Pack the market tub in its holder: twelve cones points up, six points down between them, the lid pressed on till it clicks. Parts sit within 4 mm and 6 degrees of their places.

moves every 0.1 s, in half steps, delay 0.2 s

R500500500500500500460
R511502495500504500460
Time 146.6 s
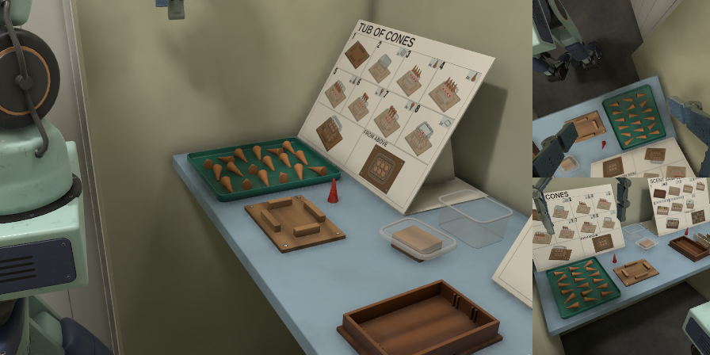C526 R459544498500600500468500595138e434458415

R525504488500508500460
R548512480503516501460
R566522472503522501460
R580532463502526499460
R586538463502528499460
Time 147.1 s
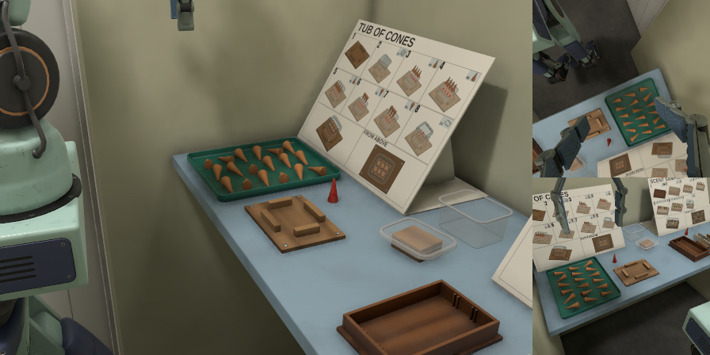C526 R466546495499600501477499597099e434458414

R588540462502530499460
R588540462502530499460
R588542462502530499474
R588544462504530498500
R588546462504532498500
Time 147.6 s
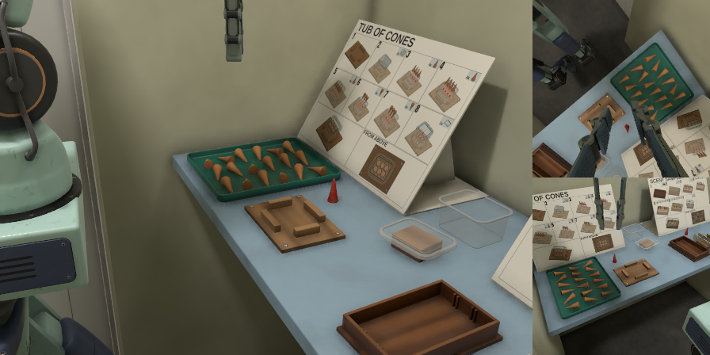C526 R490557485500600502503498600026e440458415

R585544461504532498500
R588544462503530497500
R586544463501530497500
R586546463501532497500
R589546464503532497500
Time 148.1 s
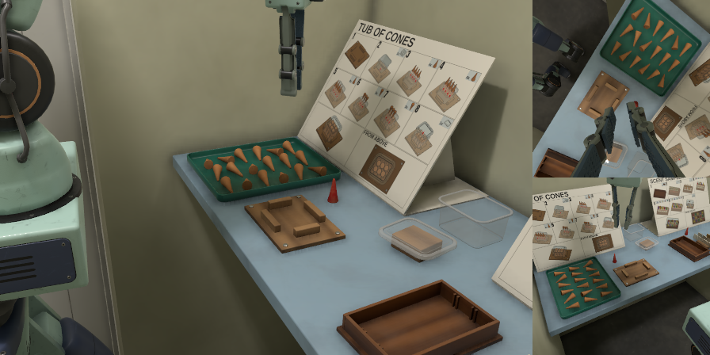C526 R511568476501600505529495596022e450461419

R586544463504530498500
R588544462503530497500
R588546462503530497500
R586546463501530497500
R586546463501530497500
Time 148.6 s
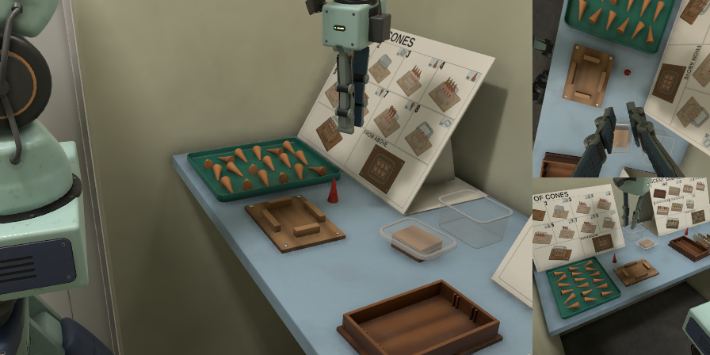C526 R538582464504600506558493581022e465468423

R588544462503532497500
R586542463502530495500
R588544462502530495500
R580540468503528497500
R574532469501526497500
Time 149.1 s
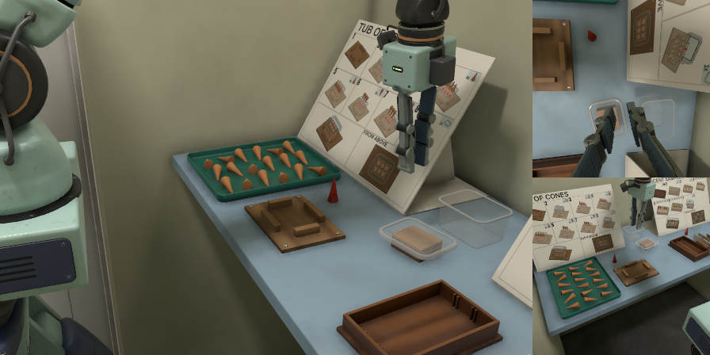C526 R561594454507600506578491562022e481479426

R552526479501518497500
R528526489500510496500
R514518496
hold
R500500500
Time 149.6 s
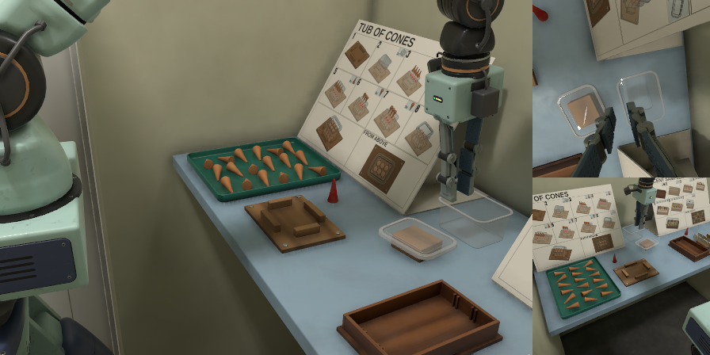C526 R576603448510599505587489547022e492491426

R498500501500500500500
hold
hold
R502506499
R504518500
R505530502
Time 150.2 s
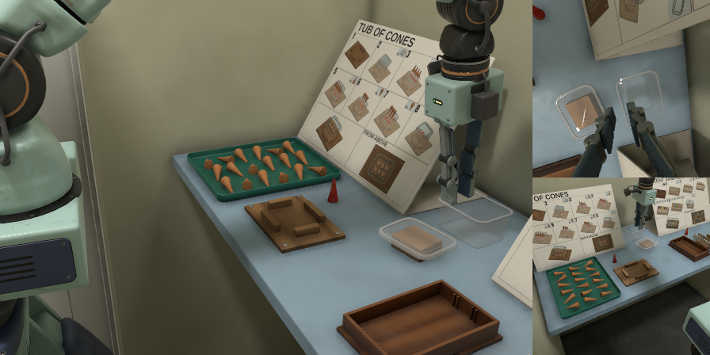C526 R576603448510599505587489547022e493491427

R503538503
R503536501
R504528500
R504516500
R500506500
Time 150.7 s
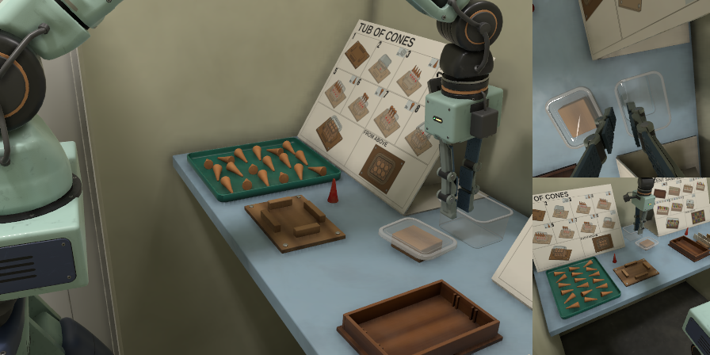C526 R577611448510599505587489547022e496495428

hold
R500500500
R501500502500500500478
R500500500
hold
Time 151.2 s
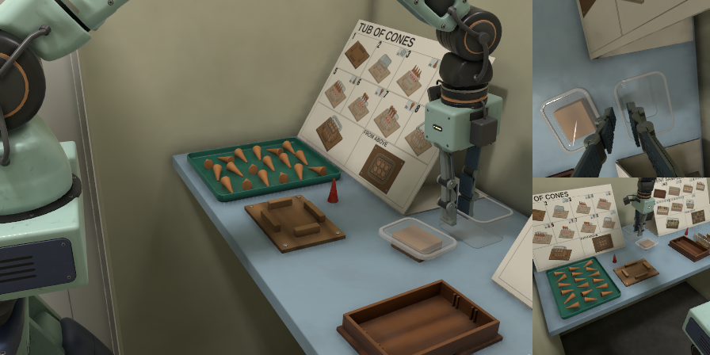C526 R577613449510599505587489547022e496497428

hold
hold
hold
hold
R500490500
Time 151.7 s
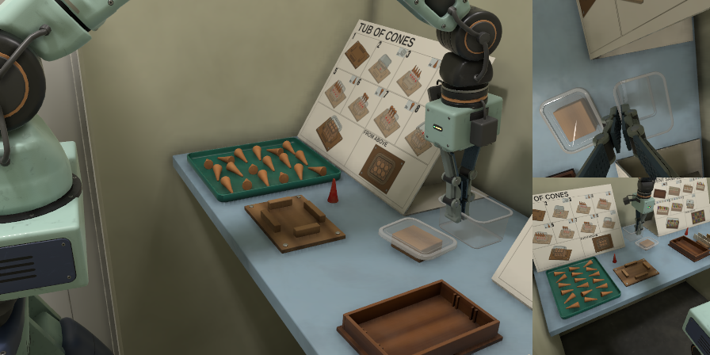C526 R577613449510599505587489547003e496497428

R499476498
R485462487
R464454470500502500500
R440458466
R419464473501502502500
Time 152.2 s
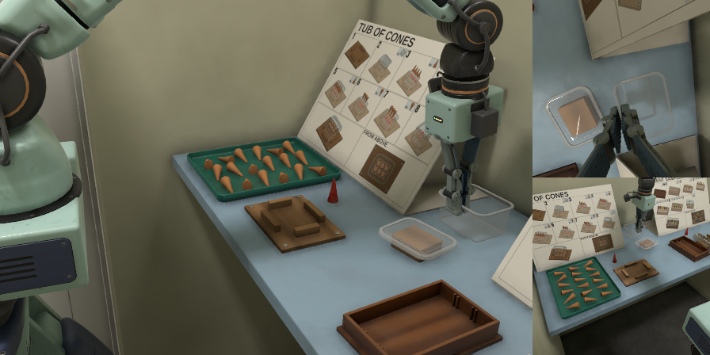C526 R577610448510599505587489547003e494493427

R406474488499502503500
R402480497499504503500
R401484504
R400488506499502503500
R401492510
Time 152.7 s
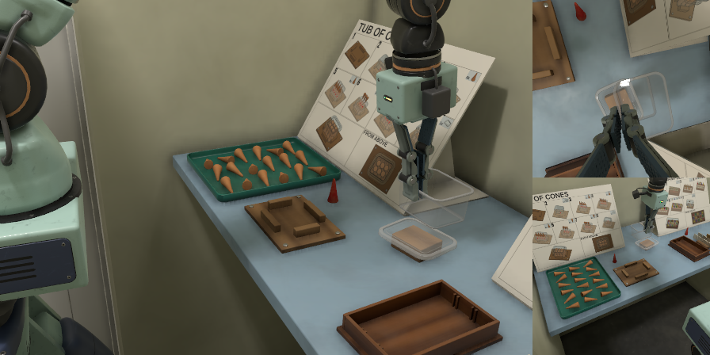C526 R555599442511599505589488545003e478476423

R401496514498504501500
R404500520
R403504524499502503500
R405508528501502502500
R409512533501504502500
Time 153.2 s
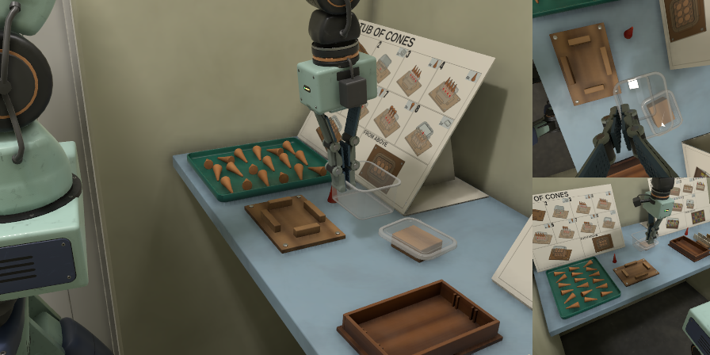C526 R528597445512599504590488543003e460465421

R420516537
R437520535
R458522528
R475522518
R490516507501502502500
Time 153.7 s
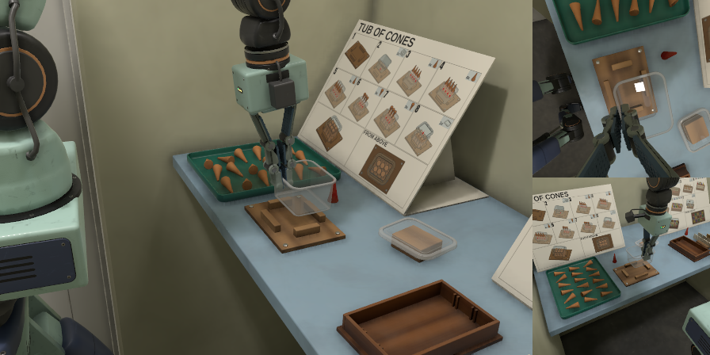C526 R506601454511599504591488541003e450462423

R496508502
hold
hold
R505504502502498499500
R509510505
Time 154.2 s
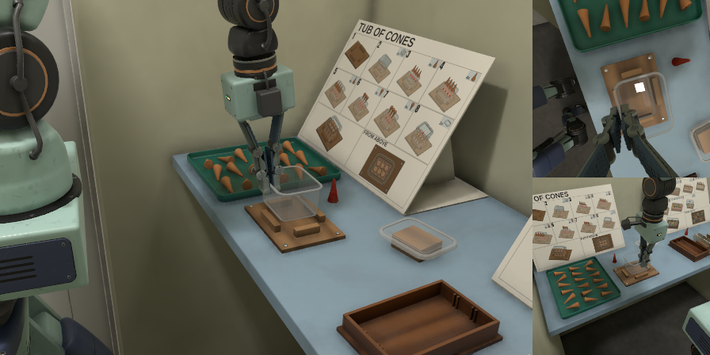C526 R502604456510599504591489540003e451463425

R508516503
R503518501
R500518500
R500516500
R500514500
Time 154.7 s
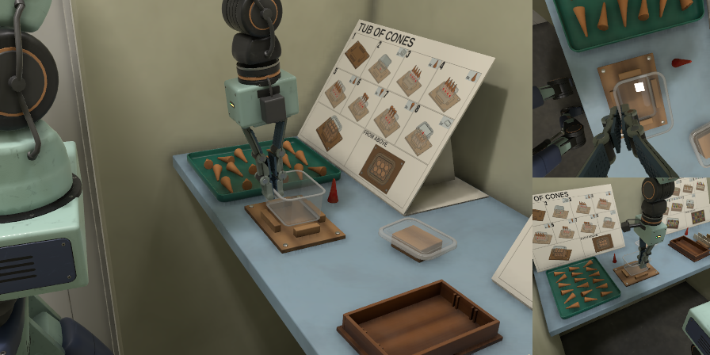C526 R504607457510599505591488541003e454465427

R500510500
R500506500
R500502500
hold
hold
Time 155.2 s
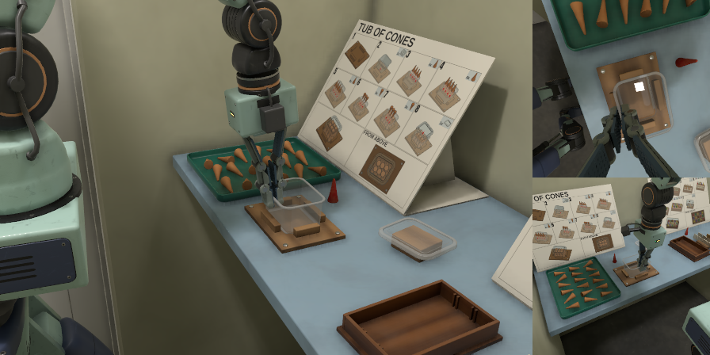C526 R504611457511599505591488541003e456466429

R500500500500500500512
hold
hold
hold
R500494500
R497480499
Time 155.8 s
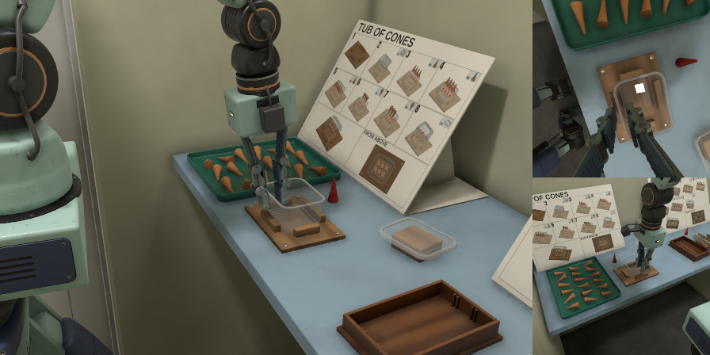C526 R504611457511599505591488541018e456466429

R493468510500504500500
R488464527496508502500
R484472551493512503500
R480486571491516504500
R478500582489520505500
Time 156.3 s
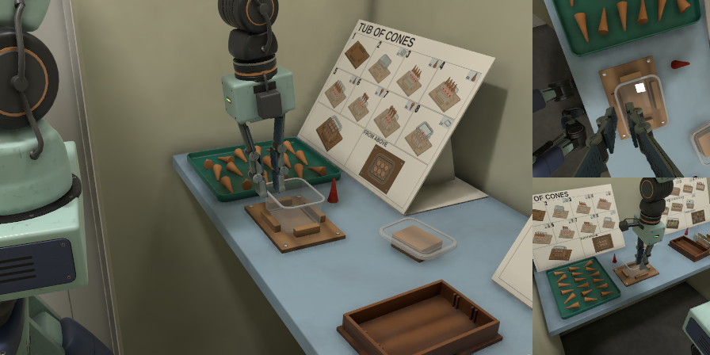C526 R502605459511599504592489538018e451464428

R477506590489522505500
R478510587491520504500
R478512582492520506500e504536562
R481516575492518506500e508538556
R484518562494514505500
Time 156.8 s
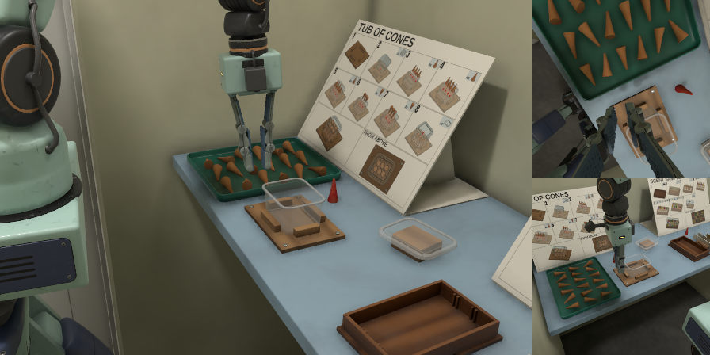C526 R497604481507599493597495522018e447470444

R488518545497512503500
R494518529499508503500
R497514512
R500506504
hold
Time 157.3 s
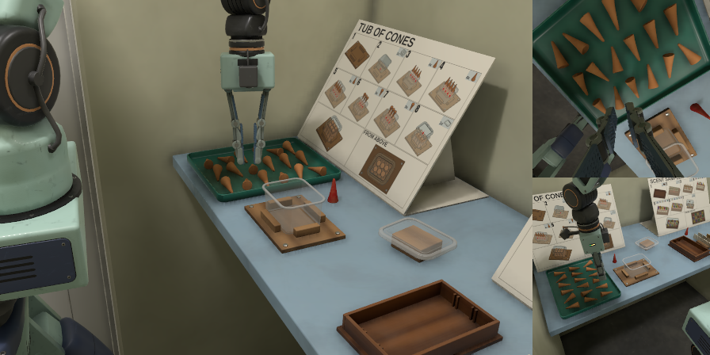C526 R492608496501599486600500509018e449479456

hold
R496508506500502500500
R494516511
R493524514499502498500
R495528513
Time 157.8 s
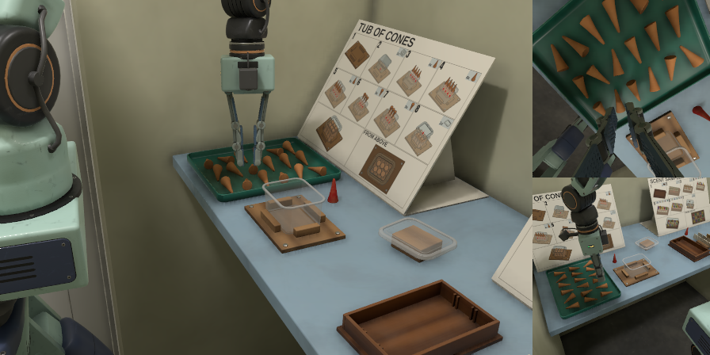C526 R492610497501599486600500508018e449480457

R497530508
R499530503
R500528500
R500520500
R502510499500500500500
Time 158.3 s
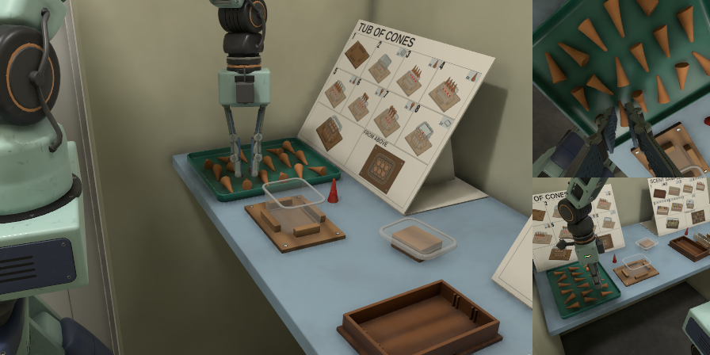C526 R491617499502599486600500508018e450485462

hold
hold
R500500500
R500500500500500500491
hold
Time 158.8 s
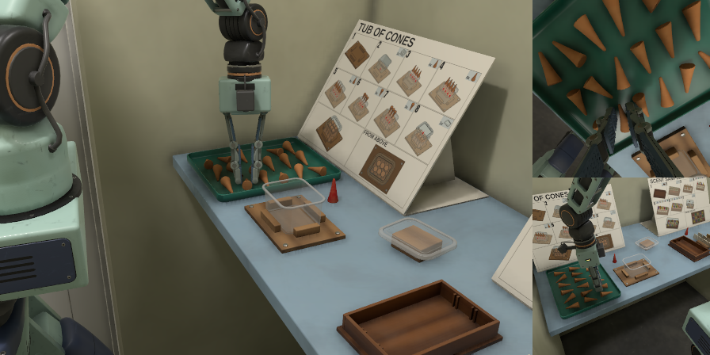C526 R491620499501599486600500508018e451486463

hold
hold
R500498500
R502484499502500499500
R506466495507500501500
R524450480523500503500
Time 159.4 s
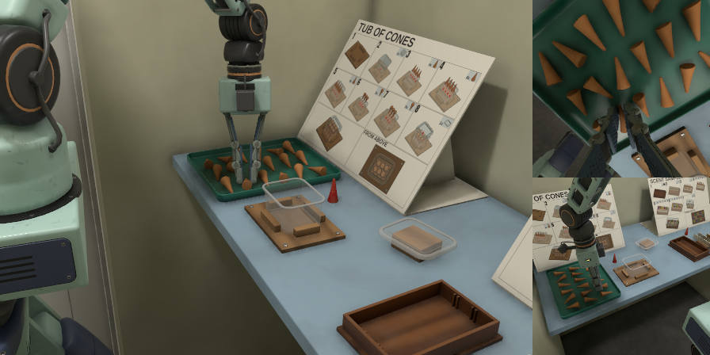C526 R491620499501599486600500508012e450486463

R543446465539500504500
R558446454549500506500
R564450449551502505500e552452377
R568458447551502505500e548470392
R568466447550500504500e550486407
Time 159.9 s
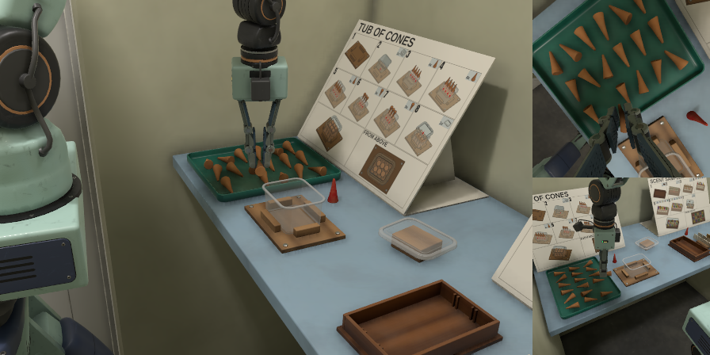C526 R499608493499599512600500508012e457473442

R574472446552500503500e559502418
R576478445554500504500e574520422
R581490446557500505500
R584500444559500504500
R581522446558500502500e621594405
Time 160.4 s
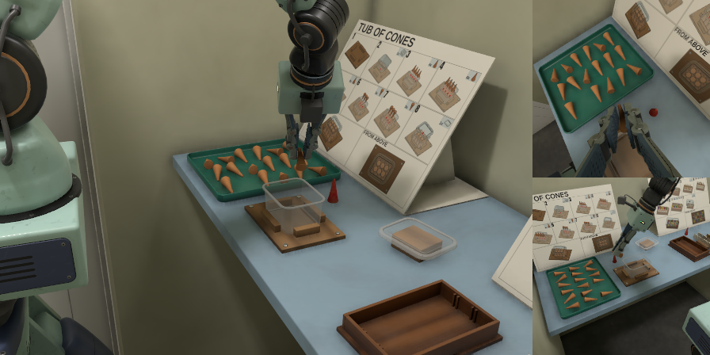C526 R518599478495583556600501507012e472471418

R572544451556500503500e622624402
R554560464550500504500
R533564476543500502500
R517556488529500500500
R506544495513502500500
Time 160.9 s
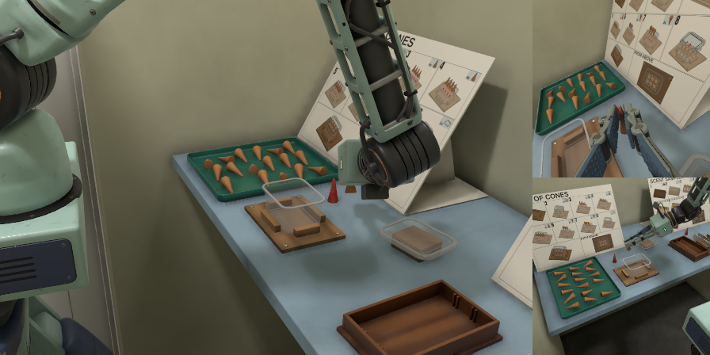C526 R538606464493544589600501508011e502497395

R500528500
R498516501
R500508500
hold
hold
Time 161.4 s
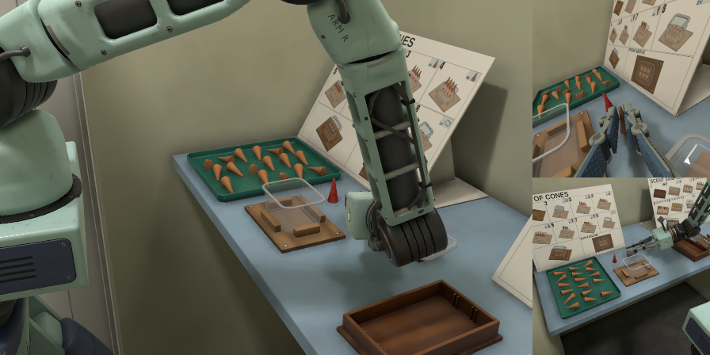C526 R540617462493532595600501507011e510513389

R500502500498500501511
hold
hold
hold
R500500500497500499500
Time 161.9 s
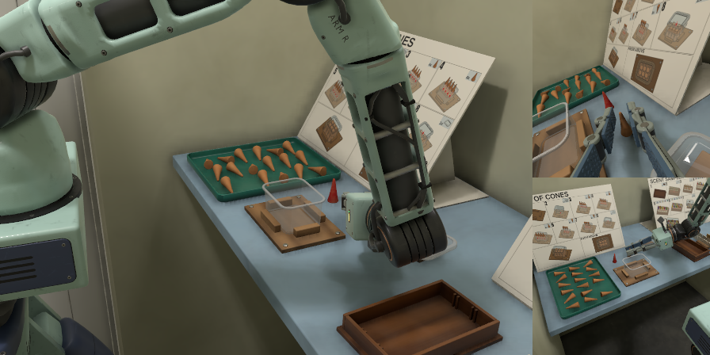C526 R540617463493532594600501507022e510513389

R500498500488500499500
R500496500477500497500
R498494501464500499500
R497492499457498498500
R498490501452498496500
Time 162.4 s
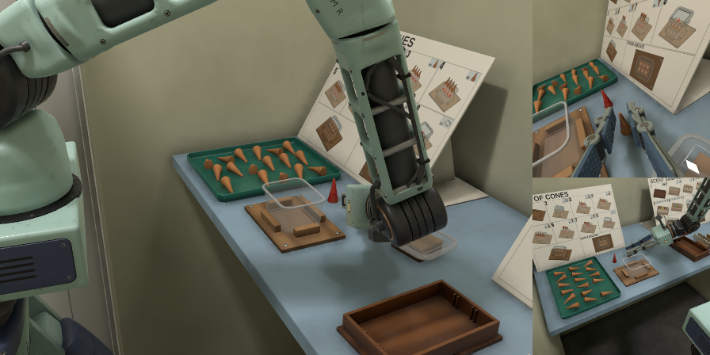C526 R540617463494543590600501507022e508508392

R498492501450500496500
R499492503450500496500
R501494502450500496500
R501494502450500496500
R500494504450500496500
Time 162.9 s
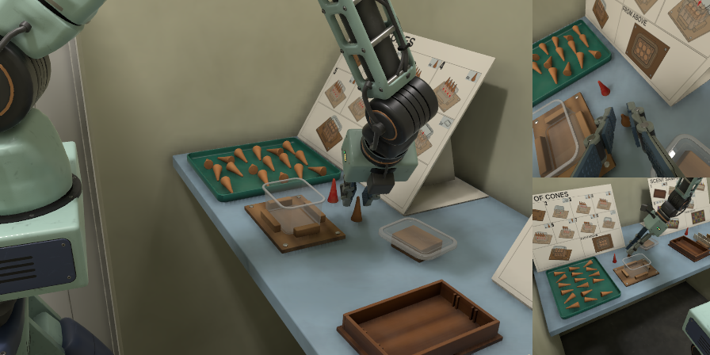C526 R540614463495578563600500507022e495488410

R501494506450500496500
R501496506450500496500
R500498504453500497500
R499500503459500497500
R499500503466500498500
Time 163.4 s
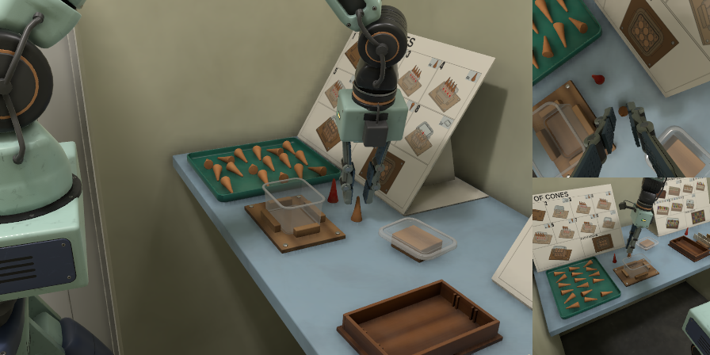C526 R540613464498598522600500507022e480482434

R501502502475500498500
hold
hold
R499500498
hold
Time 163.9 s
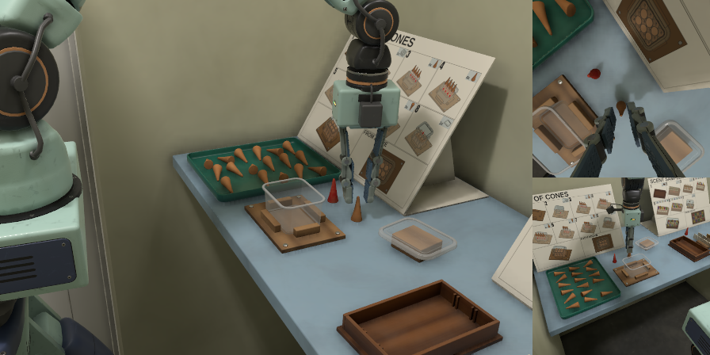C526 R540612465500600500600500507022e473487449

hold
R500500500500500500484
hold
hold
hold
hold
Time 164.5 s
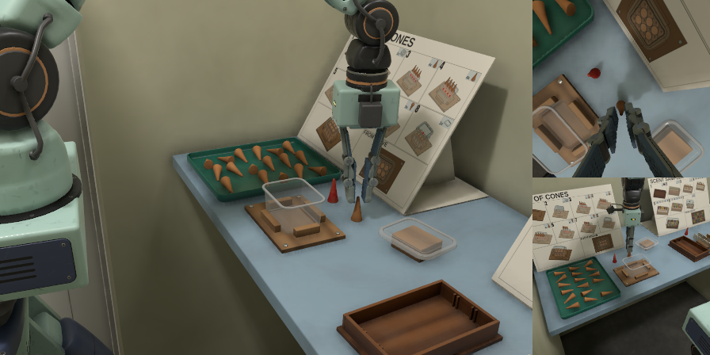C526 R540612465500600500600500507014e473487449

R498490501
R498476501500498500500
R489456501501492497500
R477442502505484496500
R457434502506478493500
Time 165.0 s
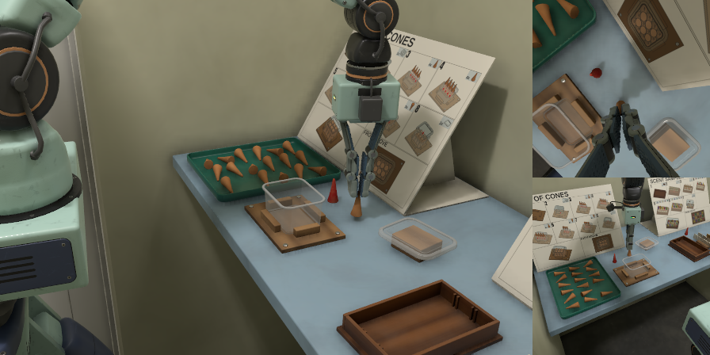C526 R540609465501600500600499508005e472485448

R439438501507476492500
R425452504507476492500
R418470504508476494500
R423486504506478495500
R434498504505482496500
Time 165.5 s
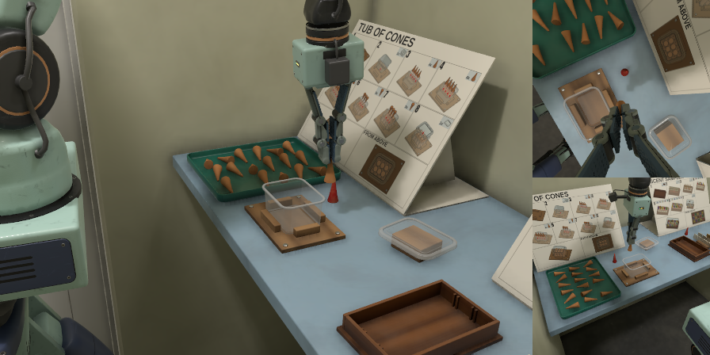C526 R525594465507599507596491528005e457470437

R454508501504486498500
R472514502504492500500
R487512500503496501500
R496506500
hold
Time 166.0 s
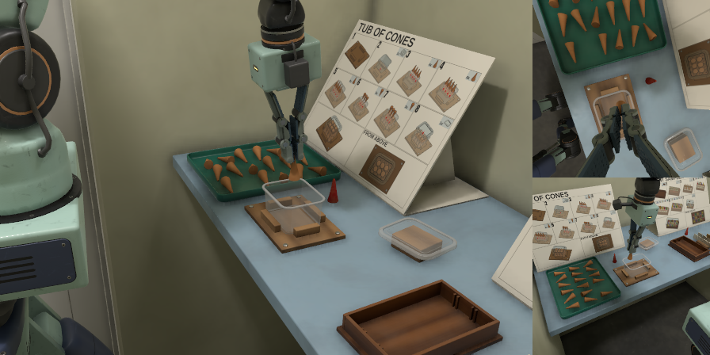C526 R512595466509599514591486539005e448464428

hold
R502510504
R504524505
R505538506
R505546506
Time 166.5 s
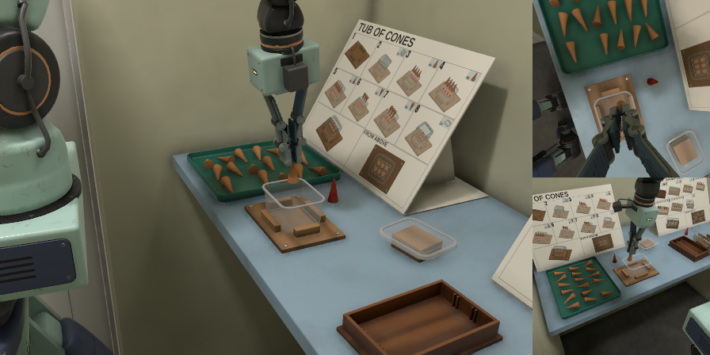C526 R511596466509599514591486540005e449464429

R505546506
R505540506
R502528504
R501516502
R500508500
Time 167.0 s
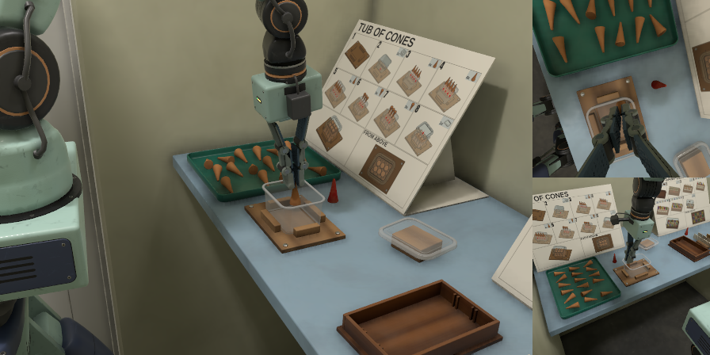C526 R513608468508599513591487540005e456469435

hold
hold
hold
R500500500499498498504
hold
R500500500500500500500
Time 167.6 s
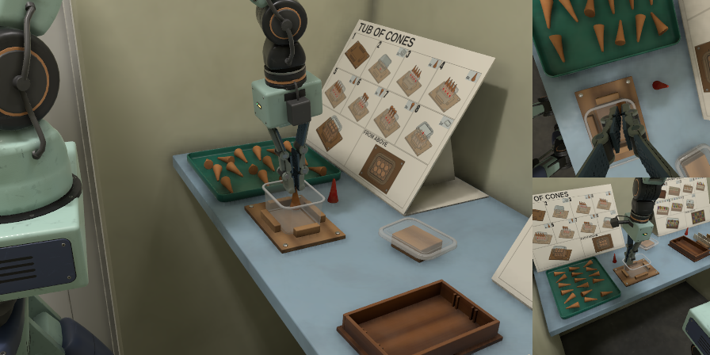C526 R513609468509599514591486540005e458470436

hold
R500490500
R501476502
R498464514498504501500
R495464537492510502500
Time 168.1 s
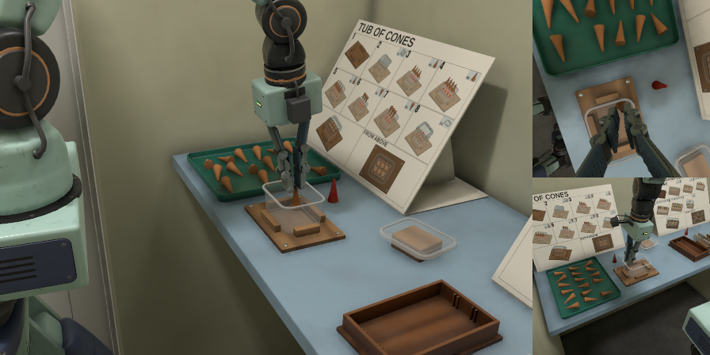C526 R513608468509599514590486540010e457470436

R494474564486514502500
R493494587482520504500
R492510594480524505500
R492518594481524507500e484566600
R493520585483522506500e492570587
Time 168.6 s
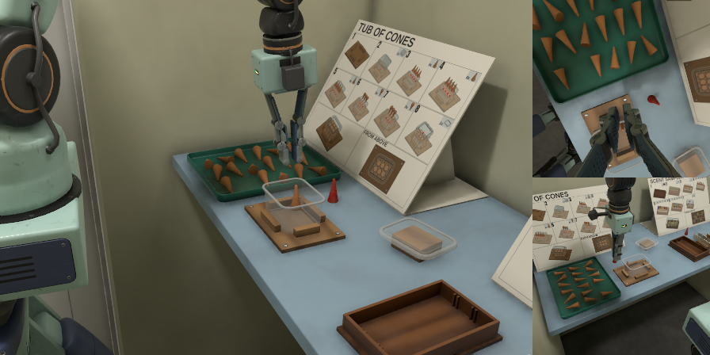C526 R511602483508600502595492530010e450472445

R494522573486518504500
R496524554491514504500
R497522532495508502500
R500518515498504501500
hold
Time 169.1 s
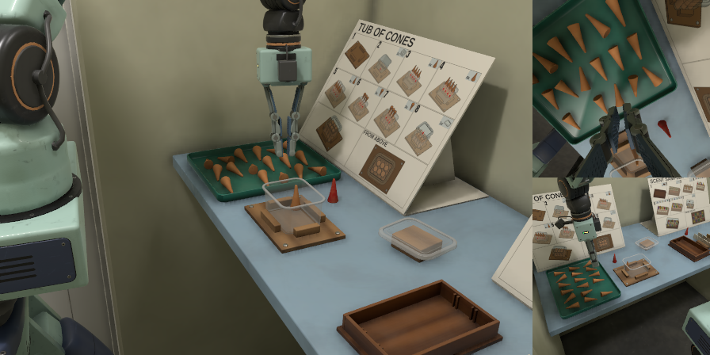C526 R509608503502599486599500514010e448489466

hold
hold
hold
R497508508500500500508
R495516513500498500500
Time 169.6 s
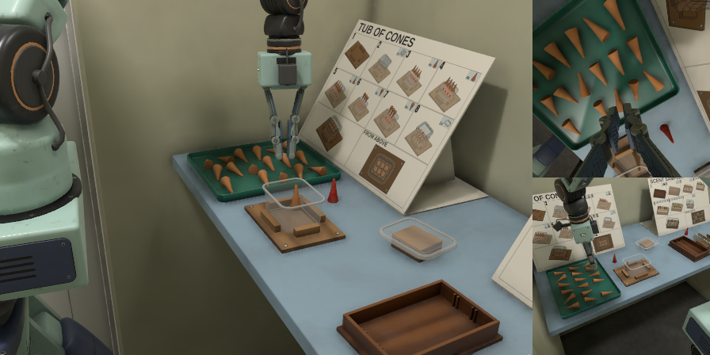C526 R509609504502599486599500513010e449492468

R493524514
R494528511
R497530508
R499530503
R500526500
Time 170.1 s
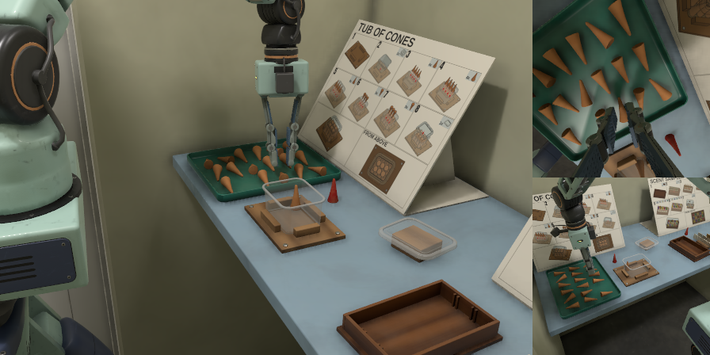C526 R508615507502599486599500514018e449495471

R500520500
R500512500
hold
hold
R500500500500500500491
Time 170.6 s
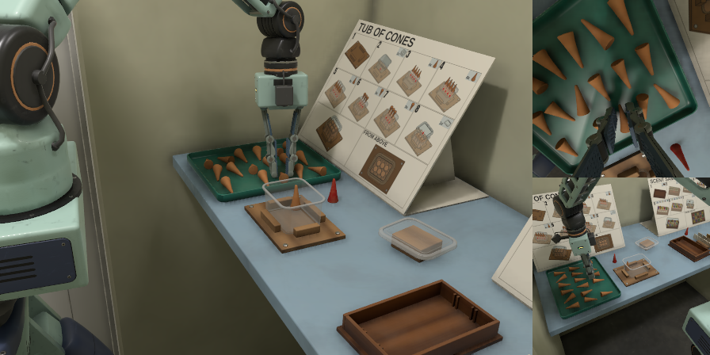C526 R508620507502599486599500514018e450499473

hold
hold
hold
R502496499
R502482499502500499500
R504464494507500501500
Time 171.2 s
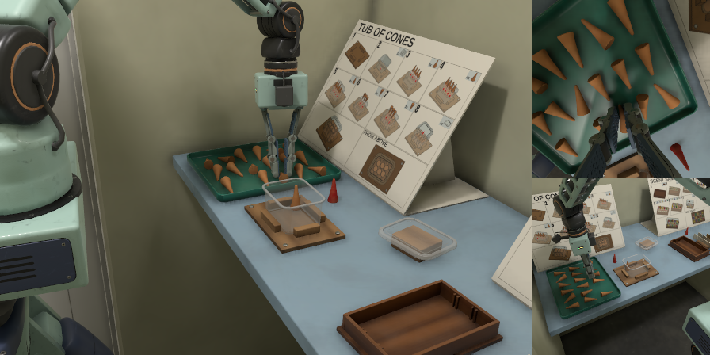C526 R508620507502599486599500514012e450499473

R511450480523500503500
R524442465540502506500
R532444450550502508500
R541450441552502509500
R543462436552502507500
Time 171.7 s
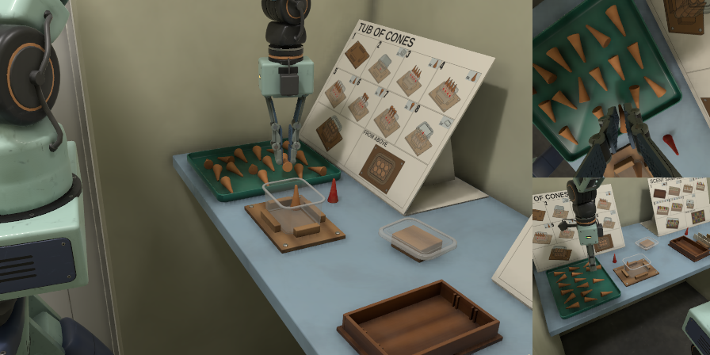C526 R511610503501600502599499513012e453486462

R546472433553504506500
R550482431553502506500
R553490429553502506500
R552500430556502507500e592538414
R552510432558502506500
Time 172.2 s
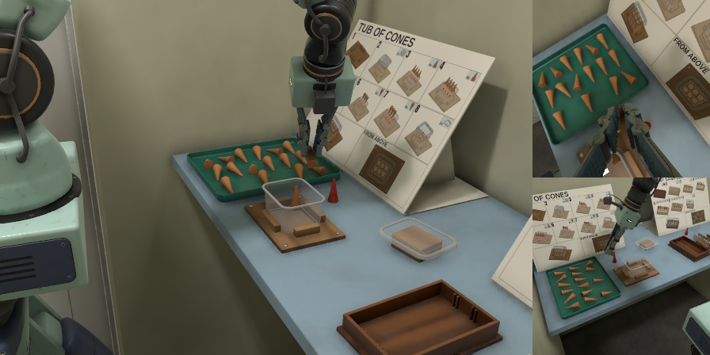C526 R523601486495587549599500510012e472474429

R551526435557502505500
R549540438554502504500
R537550450550502504500
R525554464541502503500
R512548483525502502500
